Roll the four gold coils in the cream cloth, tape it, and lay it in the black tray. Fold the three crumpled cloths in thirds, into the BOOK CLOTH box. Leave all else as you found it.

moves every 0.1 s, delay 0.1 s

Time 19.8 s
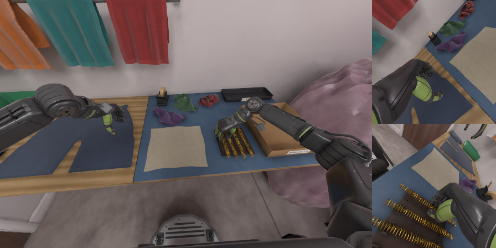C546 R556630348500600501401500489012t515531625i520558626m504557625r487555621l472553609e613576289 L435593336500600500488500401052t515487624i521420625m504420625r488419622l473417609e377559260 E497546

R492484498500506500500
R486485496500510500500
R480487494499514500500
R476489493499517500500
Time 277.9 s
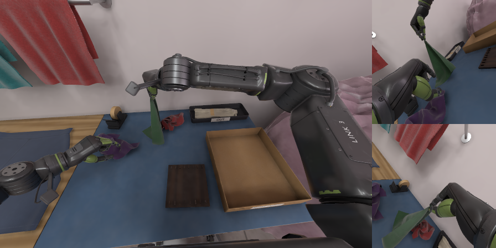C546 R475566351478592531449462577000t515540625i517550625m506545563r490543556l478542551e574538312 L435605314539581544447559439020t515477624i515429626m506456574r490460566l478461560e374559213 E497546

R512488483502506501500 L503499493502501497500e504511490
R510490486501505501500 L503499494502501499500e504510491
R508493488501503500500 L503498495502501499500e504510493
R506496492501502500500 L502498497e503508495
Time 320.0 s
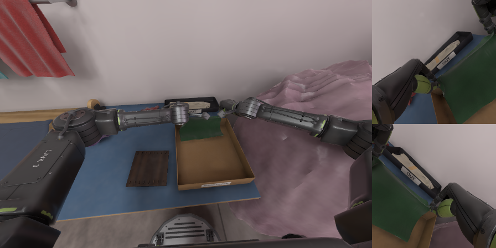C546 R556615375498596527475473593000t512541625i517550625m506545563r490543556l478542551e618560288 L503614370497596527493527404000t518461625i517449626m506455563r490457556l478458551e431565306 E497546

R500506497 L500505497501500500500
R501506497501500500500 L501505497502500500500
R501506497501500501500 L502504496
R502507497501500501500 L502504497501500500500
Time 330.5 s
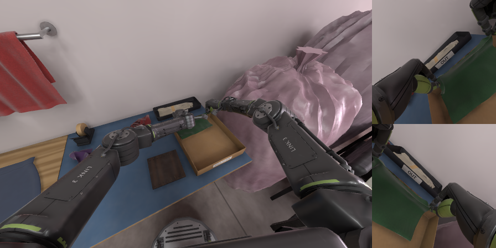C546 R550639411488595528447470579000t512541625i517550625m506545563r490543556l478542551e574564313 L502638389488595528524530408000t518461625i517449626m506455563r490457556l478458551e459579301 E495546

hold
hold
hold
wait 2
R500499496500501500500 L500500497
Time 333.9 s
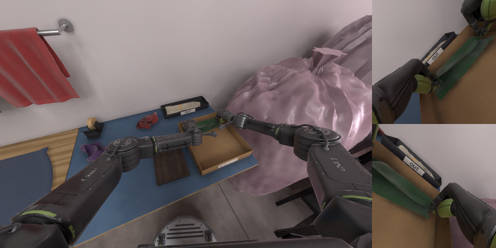C547 R561649397491593536462464585000t512541625i517550625m506545563r490543556l478542551e600576299 L513648377491593536507536407000t518461625i517449626m506455563r490457556l478458551e455590299 E497546

R501502494501501501500 L501502495501501500500
R501501495501501501500 L502502494
R501502494 L501502494501501500500
R500502494500502500500 L501502494
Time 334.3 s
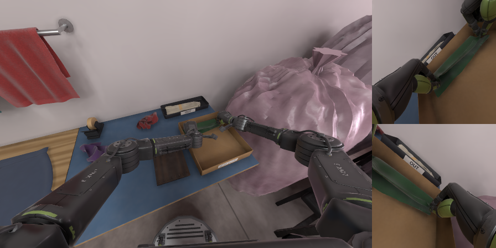C546 R562650395491593537464463585000t512541625i517549625m506545563r490543556l478542551e602580296 L514649375491593537506537407000t518461625i517449626m506455563r490457556l478458551e454591299 E497546

R500502494501502500500 L500502494501501500500
R501502494 L501502494501502500500
R501502495501501500500 L501502495e500507495
R501501495 L501501495e501509494
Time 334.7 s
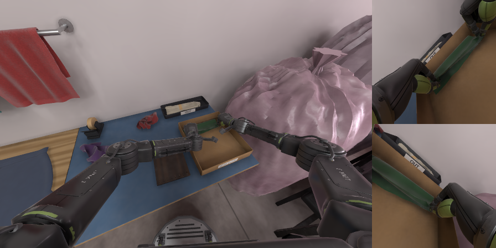C546 R563651393492592538465462586000t512541625i517549625m506545563r490543556l478542551e603583293 L515651373492592538504538408000t518461625i517449626m506455563r490457556l478458551e454592298 E497546

L500501496
hold
hold
R499500497 L499500497501501500500
R500502495t505517493i503485493m500500502r500499502l500500501 L500500495t499482493i503516493m500500502r500501501l500500501
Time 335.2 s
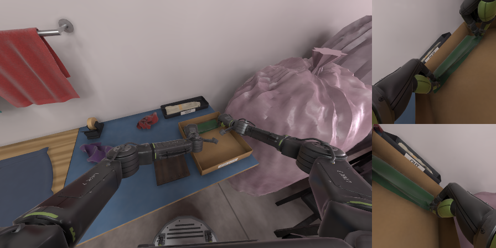C546 R563652392492592538466461586000t512541625i517549625m506545563r490543556l478542551e604585292 L515652372492592538504538408000t518461625i517449626m506455563r490457556l478458551e454595296 E497546

Rt503503498i500500499m500499506r500498504l501497503 L500500495t498496497i501502498m500501506r500502504l501503503
Rt503490500i498513501m500497508r500498508l501498507 Lt497508499i499489500m500503508r500501506l501502505
Rt503488500i498516500m500499508r500499505l500499504 Lt497510499i498487500m500501508r500502508l501502507
R499498498t504488500i498515500m500500503l500500503 L499499498t497511500i498487500m500501504
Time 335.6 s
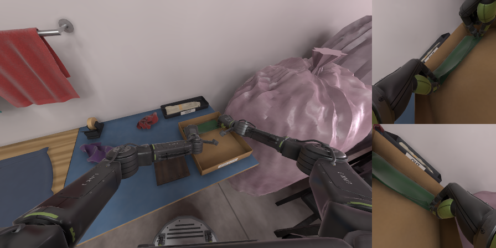C546 R563653391492592538466461586000t512538624i516553625m506543568r490541560l479539554e604585291 L515652371492592539503539408000t517462624i517446625m506457568r490459559l479461554e453595296 E497546

R501497492t501494500i499506500m500500502r500500502l500500502 L501498493t499505500i499494500m500500502
R504496487t500499500m500500502 L503496487499500500500i500499500m500499502r500500502l500500501
R505495486499500500500i500499500r500500502l500500502 L503494486l500500501
R503493488498500499500i500499500r500500502 L502492488498500500500
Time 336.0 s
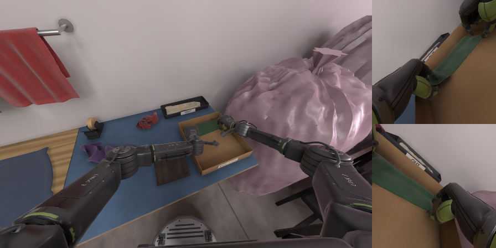C547 R564652389492592538466462586011t515528624i515566625m506543573r490541564l478539558e607586288 L516652368492592538503538408011t515471624i515435625m507457573r490460565l479461559e453596296 E497546

R500489492498500499500m500501501l501500501 L501490492497500500500
R499486494497500499500r500499501 L500487494497500499500
R499483496497500499500 L498484495497500499500
R498482496496500499500 L497482496497500499500
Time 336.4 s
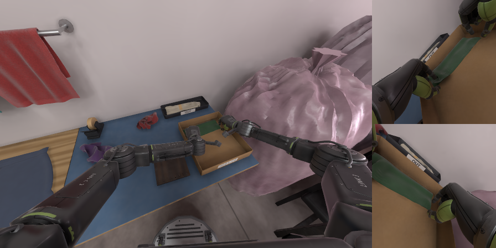C546 R565649385493593535466465587010t515529624i515565625m507543574r490541566l479539559e611581288 L517648365493593535503535406011t515471624i515435625m507456574r490460566l479461560e451595296 E497546

R497482496496500499500 L497482498497500499500
R497482497497500499500 L498483498497500499500
R497483498497500499500 L497483499497500499500e497489506
R496483500497500499500 L496484499497500500500
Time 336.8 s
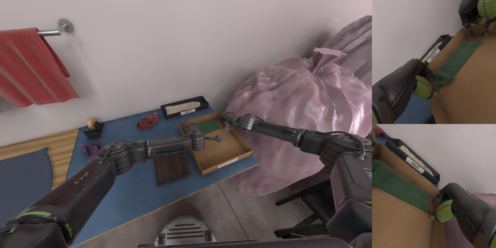C546 R565642384494595530466470589010t515529624i515565625m507544574r490540566l479539559e613572290 L516641364494595531504531405011t515471624i515435625m507456574r490460566l479461560e448593298 E497546

R496483501497500500500e497480508 L495484500497500500500
R494484500497499500500e495479510 L496484500497500499500
R494483500497500499500 L495483501497500499500
R494483501497500499500 L495484502497500499500
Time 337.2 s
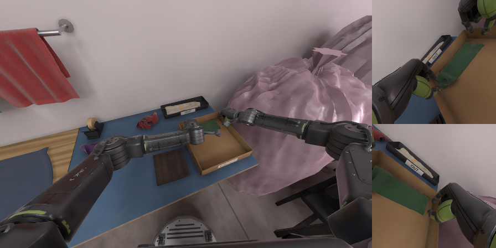C546 R563635384494596526465474590010t515529624i515565625m507544574r490540566l479539559e612564292 L515634364495596526504526404011t515471624i515435625m507456574r490460566l479461560e446588300 E497546

R495484502497500499500 L494485502497500500500
R495485503498500499500 L494485503497500500500
R495488502498500499500 L495488503
R496492500 L497492501499500499500
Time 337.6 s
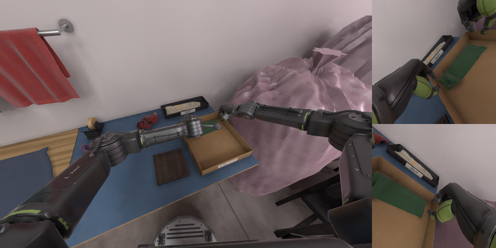C546 R561629385496597522465478591010t515529624i515565625m507544574r490540566l479539559e610557295 L513628365495598522504522403011t515471624i515435625m507456574r490460566l479461560e444585301 E497546

R498495499 L498495500
hold
hold
hold
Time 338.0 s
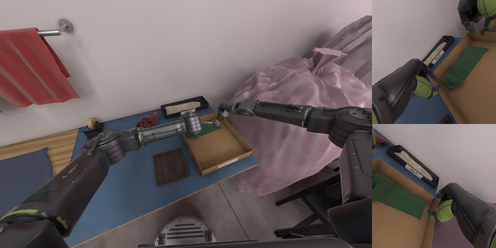C546 R561627386496598521465479591010t515529624i515565625m507544574r490540566l479539559e610556295 L512626365496598521504521402011t515471624i515435625m507456574r490460566l479461560e443584302 E497546

L500500499501500501500
L500500499502500501500
L501501499504499502500
L501503499506499503500
L502504500508500503500
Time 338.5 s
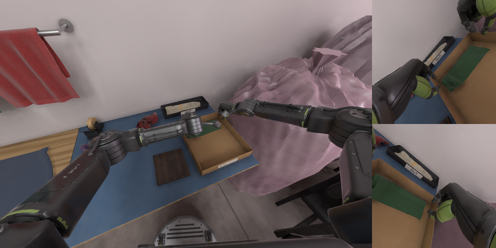C546 R561627386496598521465479591010t515529624i515565625m507544574r490540566l479539559e610556295 L513627366494597524504524403011t515471624i515435625m507456574r490460566l479461560e444585302 E497546

L501505500507499503500
L501505500506499503500
L501505500506499503500
L501504500506499503500
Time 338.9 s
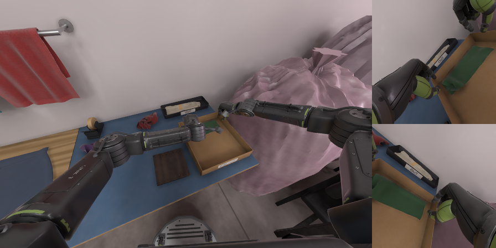C546 R561627386496598521465479591010t515529624i515565625m507544574r490540566l479539559e610556295 L513629367489594533504534406011t515471624i515435625m507456574r490460566l479461560e447587301 E497546

L501504500506499503500
L500504499505500502500e505500500
L501505499504500502500
L500504500504500502500
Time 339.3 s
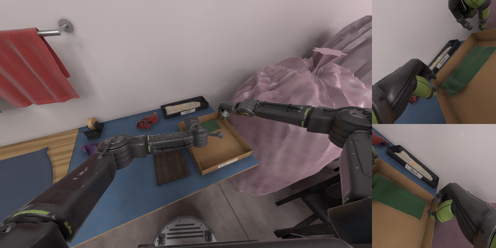C546 R561627386496598521465479591010t515529624i515565625m507544574r490540566l479539559e610556295 L514631367485590541503541409011t515471624i515435625m507456574r490460566l479461560e449588300 E497546

L501505499504500502500
L500505499504500501500
L500505499503499501500
L500504500503499501500
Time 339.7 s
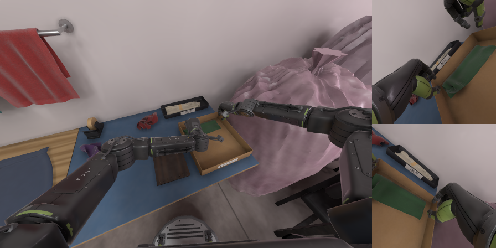C546 R561627386496598521465479591010t515529624i515565625m507544574r490540566l479539559e610556295 L514634368482587546502547412011t515471624i515435625m507456574r490460566l479461560e451589300 E497546

L500504500503500501500
L500505499503500501500
L500505499502500501500
L500505499502500501500
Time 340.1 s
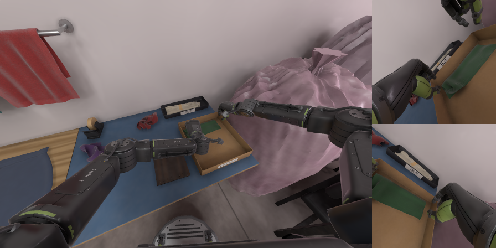C546 R561627386496598521465479591010t515529624i515565625m507544574r490540566l479539559e610556295 L515636368481585549502551414011t515471624i515435625m507456574r490460566l479461560e453591299 E497546

L499504499502500501500
L499504499e504508496
L500504499502500501500e505509495
L500505499e505508495
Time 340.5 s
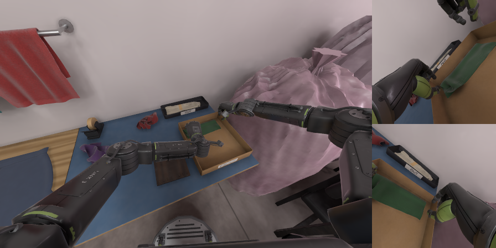C546 R561627386496598521465479591010t515529624i515565625m507544574r490540566l479539559e610556295 L515639368479584551501552415011t515471624i515435625m507456574r490460566l479461560e454593298 E497546

L499504499
L499505499
L499505499501500500500
L499504499
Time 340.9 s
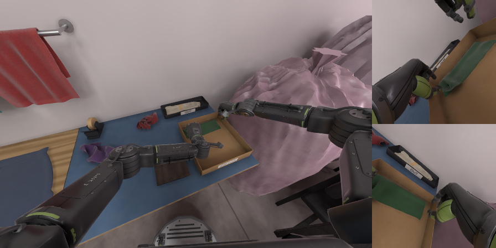C546 R561627386496598521465479591010t515529624i515565625m507544574r490540566l479539559e610556295 L515641368479583552501554416011t515471624i515435625m507456574r490460566l479461560e455595296 E497546

L499504499
L499504499e504506496
L499505499e504507495
L499505499e504506496
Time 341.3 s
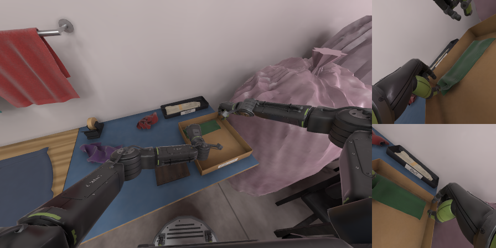C546 R561627386496598521465479591010t515529624i515565625m507544574r490540566l479539559e610556295 L515644368478582553501554416011t515471624i515435625m507456574r490460566l479461560e456597295 E497546

L500504499e504505496
L500504499
L499505499
L499504499
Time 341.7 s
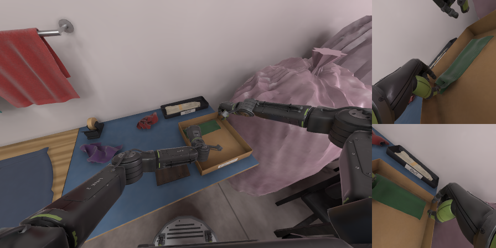C546 R561627386496598521465479591010t515529624i515565625m507544574r490540566l479539559e610556296 L515646368478582553501554416011t515471624i515435625m507456574r490460566l479461560e457600293 E497546

L499504499
L499504499
L499505499
L499505499
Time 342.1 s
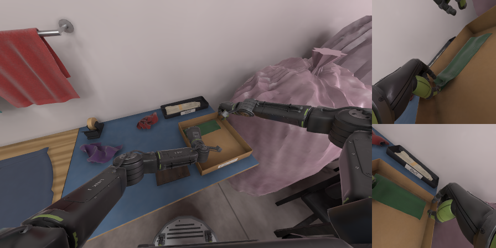C546 R561627386496598521465479591010t515529624i515565625m507544574r490540566l479539559e610556296 L515649369478582553501554416011t515471624i515435625m507456574r490460566l479461560e457600292 E497546

L499504499
L498504500
L499504500
L499504501
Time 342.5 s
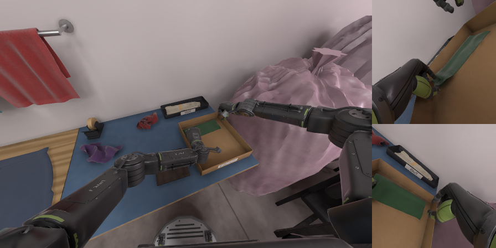C546 R561627386496598521465479591010t515529624i515565625m507544574r490540566l479539559e610556296 L515651369478582553501554416011t515471624i515435625m507456574r490460566l479461560e458601292 E497546

L499503502
L498501502
hold
Lt501501500
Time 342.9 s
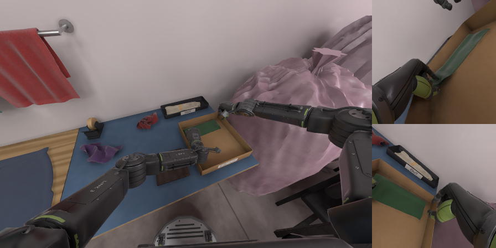C546 R561627386496598521465479591010t515529624i515565625m507544574r490540566l479539559e610556296 L515653370478582553501554416010t514471624i515435625m507456574r490460566l479461560e459602291 E497546

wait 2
Lt501502501
Lt500497501i500505500
L499499501501499500500
L499500502t500495500i500505500
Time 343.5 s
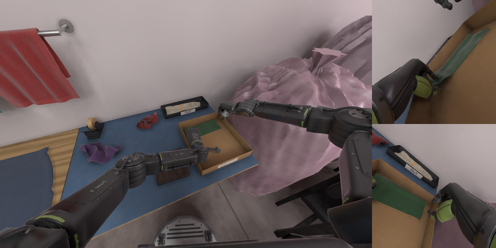C546 R561627386496598521465479591010t515529624i515565625m507544574r490540566l479539559e610556296 L515653370478582553501554416008t515470625i515438626m507456574r490460566l479461560e459602291 E497546

L499500502t500494500i501505500
Lt500495500i501505500
L498499500t500495500i501505500
L499499500t500495500i500505500
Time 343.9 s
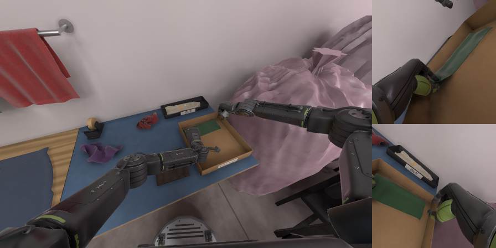C546 R561627386496598521465479591010t515529624i515565625m507544574r490540566l479539559e610556295 L514654371478582553502555416000t515464625i516444626m507456574r490460566l479461560e460601291 E497546

Lt500494500i500505500
L499499499t500494500i501506499
R499499499 L499499499t500493499i501507498
Li501504499
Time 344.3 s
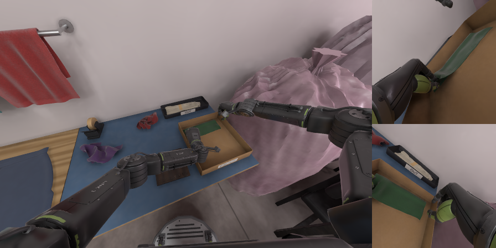C546 R561627386496598521465479591010t515529624i515565625m507544574r490540566l479539559e610556296 L514654371478582553502555416000t515461626i516446626m507456574r490460566l479461560e461601291 E497546

Lt501488496i502512496m500500499r500500499l500499499
Lt502481492i504520492m500500497r500500497l501500497
Lt502476490i504525489
Lm500500497r500500497l501499497
Lt502477490m500500497r500500497l501499497
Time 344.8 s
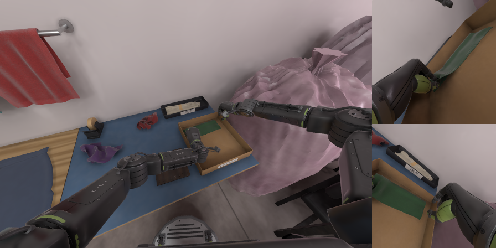C546 R561627386496598521465479591010t515529624i515565625m507544574r490540566l479539559e610556296 L514654371478582553502555416000t515460625i516447626m507456572r490460563l479461557e461602291 E497546

Lm500500497r500500497
Lm500500497r500500497l500500498
Lm500500497r500500497l500500498
Lm500500497l500500498
